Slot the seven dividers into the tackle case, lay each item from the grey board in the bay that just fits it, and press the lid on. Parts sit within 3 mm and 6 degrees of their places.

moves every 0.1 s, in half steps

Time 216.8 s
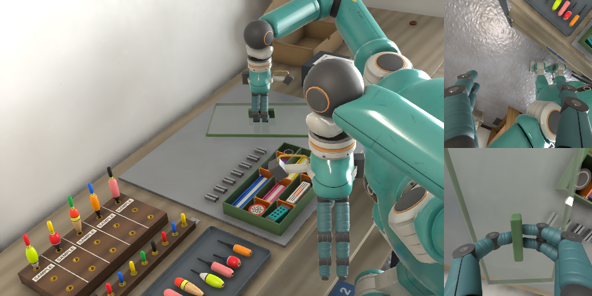C534 R509694567500600501488501401009t500486628i512512630m488512630e564637617 L527643402501600500510500600126t500575645i512426647m488426647e580614359

R510500424498460500500
R510500424498460500500e446490480
R510500424500460500500e440488476
R508498424500460500500e436490472
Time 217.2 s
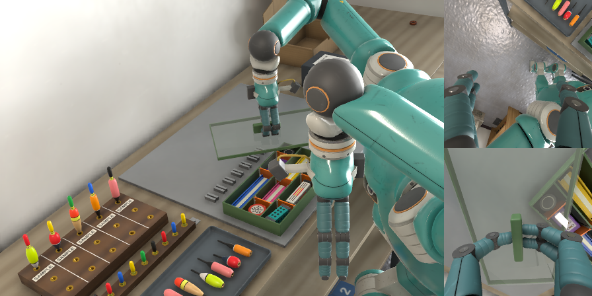C534 R512694550499600501519501402009t500486628i512512630m488512630e552635613 L527643402501600500510500600126t500575645i512426647m488426647e580614359

R510498424498462498500e434492466
R510498424498462500500e434494462
R510500424500460500500e432490456
R510500424500460500500
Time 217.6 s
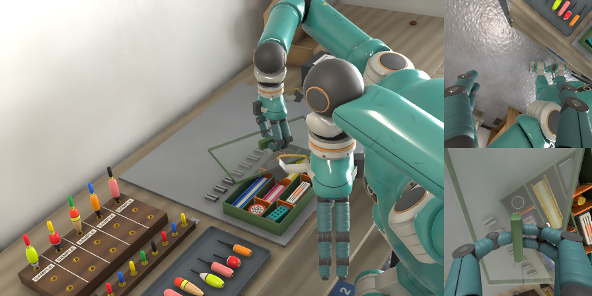C534 R514694533500600501547501412009t500486628i512512630m488512630e537633604 L527643402501600500510500600126t500575645i512426647m488426647e580614359

R510500424498460500500
R510500426498460500500
R508498428500462500500
R508500432500464500500
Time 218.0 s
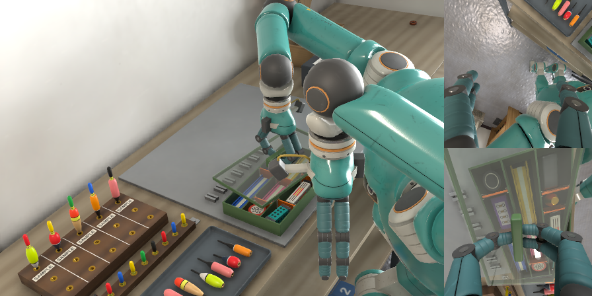C534 R516694517499600501572501430009t500486628i512512630m488512630e522632591 L527643402501600500510500600126t500575645i512426647m488426647e580614359

R506508452500474500500
R504514476498486500500
R502510492
R500504500
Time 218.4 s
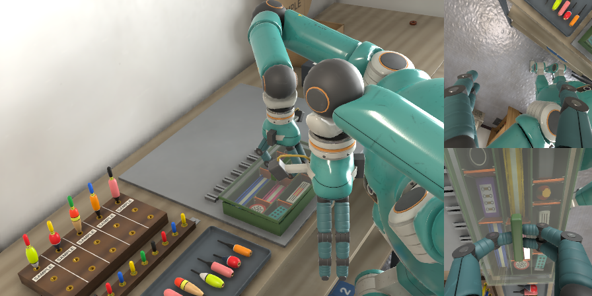C534 R517696510500600500580501440009t500486628i512512630m488512630e517634585 L527643402501600500510500600126t500575645i512426647m488426647e580614358

R500502500500500500500
hold
hold
hold
R500500502
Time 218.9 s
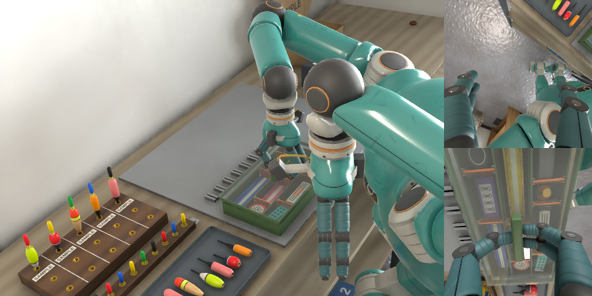C534 R517696510500600500580500440009t500486628i512512630m488512630e517634585 L527643402501600500510500600126t500575645i512426647m488426647e580614358

R500504502498498498500e506496508
R502506500496496498500e506498506
R502504500e502504504
R500504500
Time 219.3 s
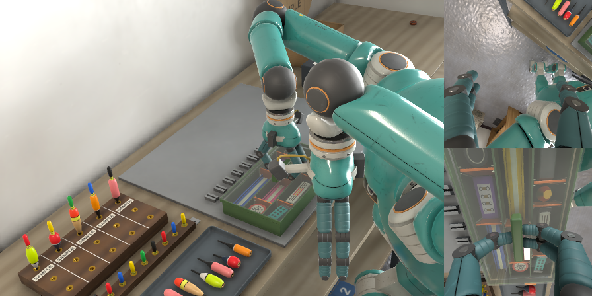C534 R517697510500600498581499442009t500486628i512512630m488512630e518634586 L527643402501600500510500600126t500575645i512426647m488426647e580614359

R500506500
R500508500
R500510500
R500510500
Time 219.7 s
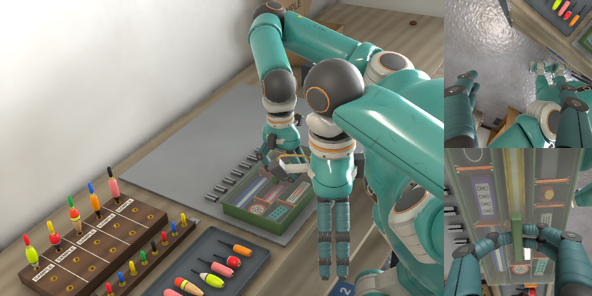C534 R517699510500600498581499442009t500486628i512512630m488512630e517635586 L527643402501600500510500600126t500575645i512426647m488426647e580614359

R500508500
R500500500
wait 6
R500504500
R500510500t500513493i500487493
R500516500
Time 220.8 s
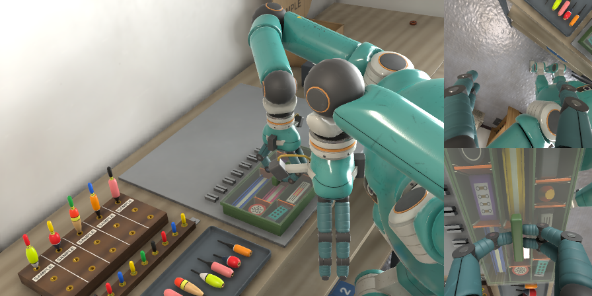C534 R517700510500600498581499442009t500486628i512512630m488512630e517636586 L527643402500600500510500600126t500575645i512426647m488426647e580614359

R502520500
R502522502
R500524502
R500524502
hold
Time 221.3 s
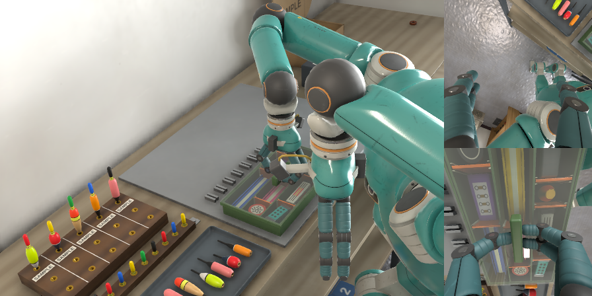C534 R517700510499600498581499442009t500485627i512512629m488512629e517636586 L527643402500600500510500600126t500575645i512426647m488426647e580614359

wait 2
R500526502502500496500
R500528502
R500528502502500496500
hold
